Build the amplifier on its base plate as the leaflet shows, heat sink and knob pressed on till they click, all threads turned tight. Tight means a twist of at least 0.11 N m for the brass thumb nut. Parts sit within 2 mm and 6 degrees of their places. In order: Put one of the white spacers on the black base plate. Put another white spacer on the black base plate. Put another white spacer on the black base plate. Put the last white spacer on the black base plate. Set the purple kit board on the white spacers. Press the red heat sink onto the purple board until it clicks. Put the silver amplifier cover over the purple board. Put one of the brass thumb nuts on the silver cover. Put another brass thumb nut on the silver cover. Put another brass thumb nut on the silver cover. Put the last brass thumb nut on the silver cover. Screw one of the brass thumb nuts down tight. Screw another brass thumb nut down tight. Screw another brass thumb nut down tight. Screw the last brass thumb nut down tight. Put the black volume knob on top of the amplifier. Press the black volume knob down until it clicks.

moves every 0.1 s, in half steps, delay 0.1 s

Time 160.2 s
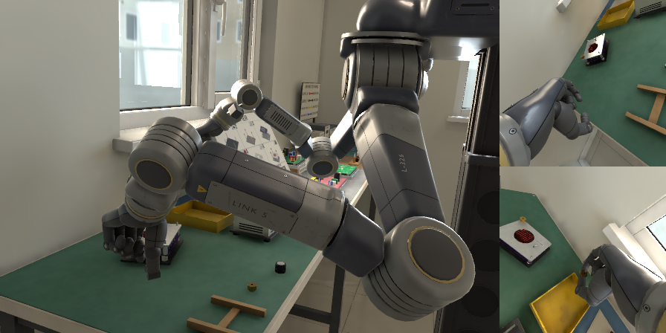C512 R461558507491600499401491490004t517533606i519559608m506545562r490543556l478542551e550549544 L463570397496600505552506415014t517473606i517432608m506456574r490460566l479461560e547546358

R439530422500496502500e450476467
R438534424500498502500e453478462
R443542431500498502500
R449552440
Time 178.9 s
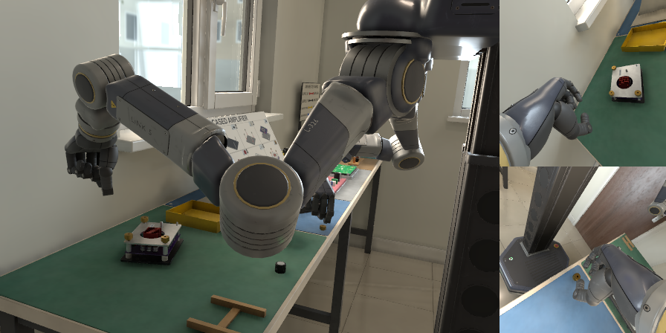C512 R552589516501600491513490401015t517526607i517568608m506543574r490540566l478539560e618545560 L435552434499600506552505415015t517474607i517432608m506457575r490460566l479461560e504533367

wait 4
R502500498
hold
hold
R502510500500502502500
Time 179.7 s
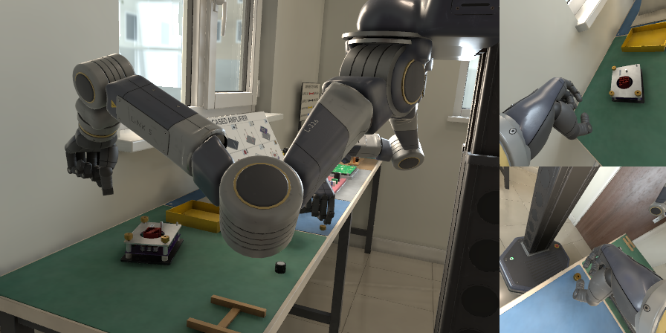C512 R552589516502600491514490401015t517526607i517568608m506543574r490540566l478539560e618545560 L435551434499600506552506415015t517474607i517432608m506457575r490460566l479461560e504533367

R502520502
R502524500
R500522500
R502514500
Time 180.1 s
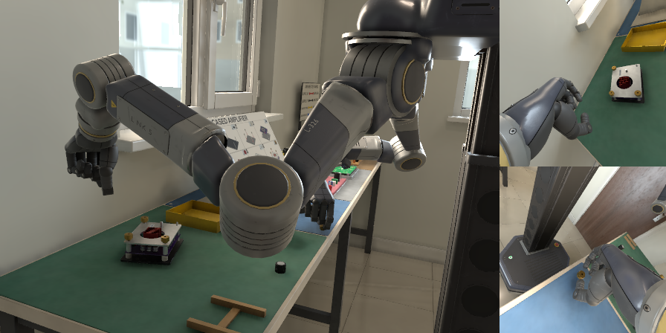C512 R552594516501600490513490401015t517526607i517568608m506543574r490540566l478539560e619546559 L435551434499600506552506415015t517474607i517432608m506457575r490460566l479461560e504533367

R502504498
hold
hold
Rt500505500i500494500
hold
